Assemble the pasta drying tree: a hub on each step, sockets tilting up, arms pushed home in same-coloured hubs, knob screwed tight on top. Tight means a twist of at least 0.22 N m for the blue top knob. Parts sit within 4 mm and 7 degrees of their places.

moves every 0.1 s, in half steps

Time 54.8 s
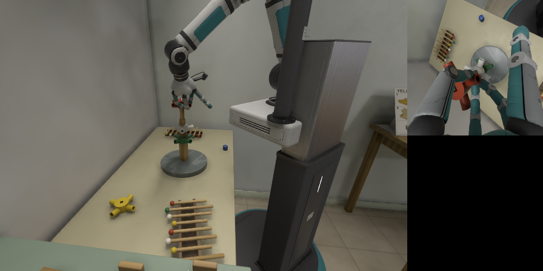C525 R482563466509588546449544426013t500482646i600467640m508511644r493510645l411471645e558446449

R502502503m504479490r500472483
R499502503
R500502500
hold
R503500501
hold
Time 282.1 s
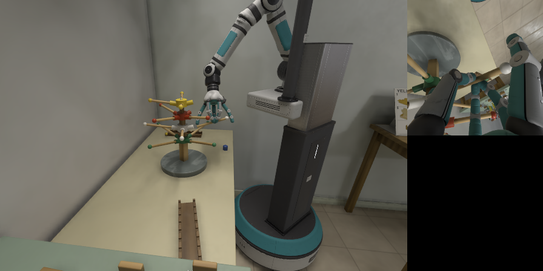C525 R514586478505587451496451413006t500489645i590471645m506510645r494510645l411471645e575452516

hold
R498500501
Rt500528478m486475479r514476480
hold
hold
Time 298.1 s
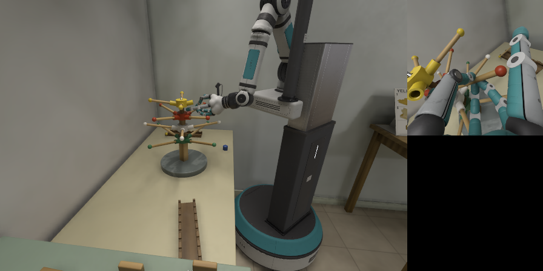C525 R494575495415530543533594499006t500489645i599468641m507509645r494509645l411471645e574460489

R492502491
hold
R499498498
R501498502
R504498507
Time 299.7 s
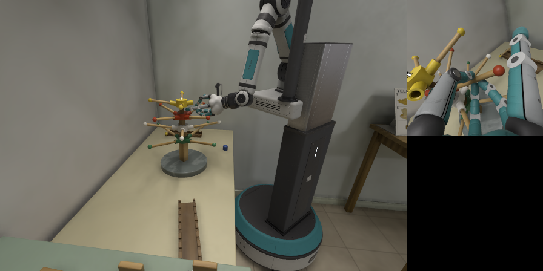C525 R493575495415530543533594498011t500485646i599468641m508511646r492511646l411471645e574460489

hold
Rt500500499
hold
hold
R510496501
R519492500
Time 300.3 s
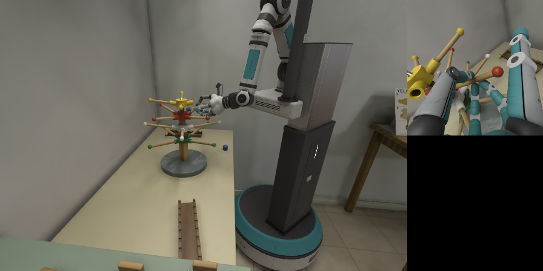C525 R495574495415530543533594498014t500485645i599468641m509512645r491512645l411471645e575459489

R535490500
R545486500t500498501i502499499m501502501r499501501l497499499
R543480501500502500500t500497501i506498495r498502501l487496492
R528470499500504500500i505498496m502503501r498503501l484495490
R506452494500506500500t500498501i510497492l484495489
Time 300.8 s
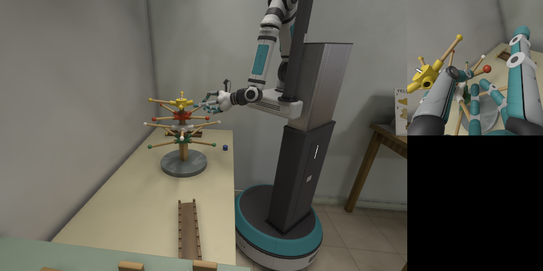C525 R504569495416530544533594498019t500482646i601467639m510514646r490514646l399467638e582455490

R489434490500508500500i510497491l488496491
R479414485498510501500i508497493l492497493
R473400484497512502500t500501500i508497493m499499500r501499500l494498495
R467398488494514501500t500503499l497499497
R465406496488516500500t500508496i504499496m496495497r504495497l502500502
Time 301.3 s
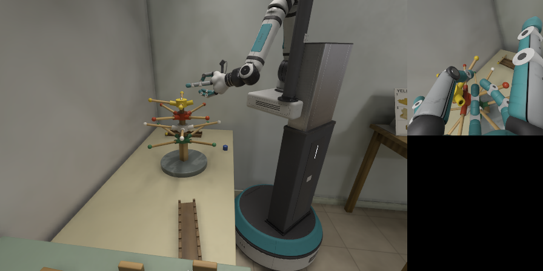C525 R498547491420531551532595492019t500483646i610464632m511514646r490514646l388464630e595447500

R459422509478518499500t500501500i503499497m500501500r500501500l500500499
R453436519471520499500t500504498i501500499m498497498r502497498l501500501
R447452535463526497500t500496502i503499497m501502502r499502502l499500499
R443466545457532496500t500501500m500499500r500499500
R439480557452538494500t500504498i500500499m498496498r502496498l501500500
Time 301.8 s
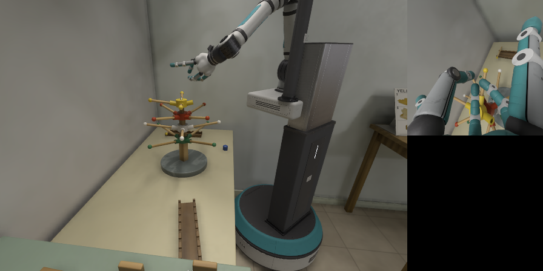C525 R483532499436552556528584454014t500486645i610464632m509513646r491513646l390464632e598445508

R435494566449542494500t500498501i504499496m500500501r499501501l497499497
R435508573450546496500i504499496
R436520575453550496500i506498494m502503502
R438536578455556500500i504499496
R438552583454562502500l496499496
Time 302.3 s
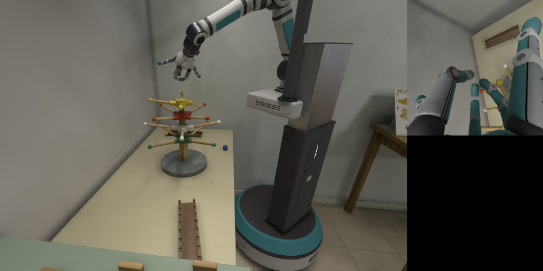C525 R466539519463578551497554416017t500483646i610465632m510514647r490514647l389464631e583449511

R441570583459564506500l497499497
R447582582464564510500
R454592578470562512500
R458594573473560514500
R463600570476556515500
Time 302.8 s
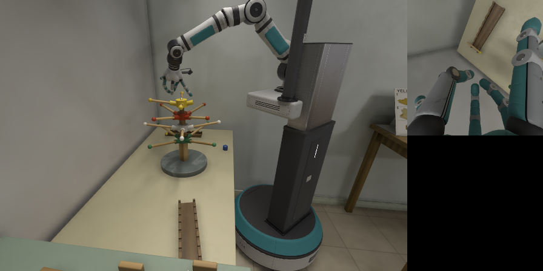C525 R452563539482590540444524421018t500483647i609465633m510514647r490514647l389464631e559463517

R468604567479554515500
R471606563482554516500
R471606560483552518500
R474608561483550518500
R474608561484550517500
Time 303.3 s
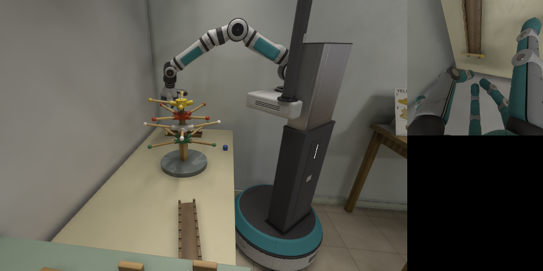C525 R444593556487594531410502456018t500483647i609465633m510514647r490514647l389464631e543482527

R473608559484552517500
R475608558483552515500
R477600554485548514500
R480588548488542512500
R484570538491534508500
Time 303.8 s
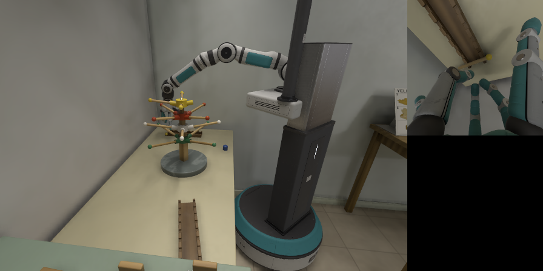C525 R437620571489596524401489499018t500483647i609465633m510514647r490514647l389464631e533508537

R488554531493526507500
R493532519496516505500
R497516511498510504500
R500504504
hold
